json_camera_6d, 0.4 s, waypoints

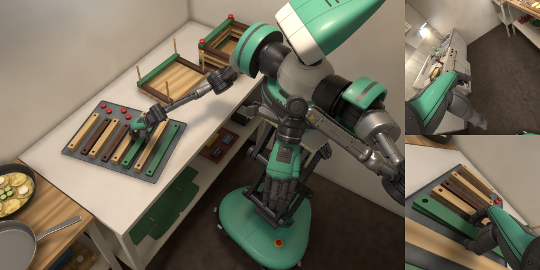R -272 17 1555, 3 63 78, -92 -29 27, 39, tips 15 20 124, 24 74 125, 6 73 125, -9 40 66, -22 39 59. L 182 129 914, 4 64 77, 31 -74 60, 96, tips 15 12 123, 21 -106 124, 4 -106 125, -13 -107 122, -28 -104 102. Base. Camera 1244, -3 -63 -77
{"right": {"position": [-0.272, 0.017, 1.555], "rotation": [-0.393, 0.719, -0.573, -0.919, -0.290, 0.266], "gripper": 0.039, "thumb": [0.015, 0.020, 0.124], "index": [0.024, 0.074, 0.125], "middle": [0.006, 0.073, 0.125], "ring": [-0.009, 0.040, 0.066], "little": [-0.022, 0.039, 0.059]}, "left": {"position": [0.182, 0.129, 0.914], "rotation": [-0.951, -0.214, 0.222, 0.306, -0.738, 0.601], "gripper": 0.096, "thumb": [0.015, 0.012, 0.123], "index": [0.021, -0.106, 0.124], "middle": [0.004, -0.106, 0.125], "ring": [-0.013, -0.107, 0.122], "little": [-0.028, -0.104, 0.102]}, "base": [0.000, 0.000, 0.000]}

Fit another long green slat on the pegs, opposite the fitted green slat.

{"right": {"position": [-0.271, 0.020, 1.560], "rotation": [-0.392, 0.720, -0.572, -0.919, -0.286, 0.270], "gripper": 0.031, "thumb": [0.015, 0.024, 0.124], "index": [0.024, 0.070, 0.125], "middle": [0.006, 0.069, 0.125], "ring": [-0.010, 0.040, 0.066], "little": [-0.021, 0.039, 0.059]}, "left": {"position": [0.182, 0.129, 0.914], "rotation": [-0.951, -0.214, 0.222, 0.306, -0.739, 0.600], "gripper": 0.096, "thumb": [0.015, 0.012, 0.123], "index": [0.021, -0.106, 0.124], "middle": [0.004, -0.106, 0.125], "ring": [-0.013, -0.107, 0.122], "little": [-0.028, -0.104, 0.102]}, "base": [0.000, 0.000, 0.000]}
